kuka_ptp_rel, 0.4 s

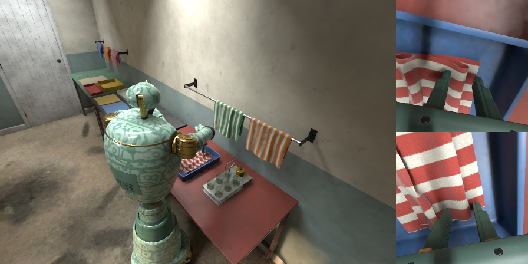R joints 79 3 -114 44 -107 71 -131, 567 -87 42, 7 -3 -100, 41 91 0, 34. L joints 89 3 -129 100 -127 61 66, 346 9 42, 7 -3 -100, 42 91 1, 34. Torso joints 400. Base. Camera -636 -635 1084, 75 36 -55, 45 -89 2

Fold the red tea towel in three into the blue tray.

R: PTP_REL {A1 -1.45, A2 -1.54, A3 0.09, A4 -3.65, A5 0.64, A6 0.09, A7 -2.10}
L: PTP_REL {A1 -1.28, A2 -0.54, A3 -0.28, A4 -1.82, A5 0.59, A6 -0.26, A7 -0.97}
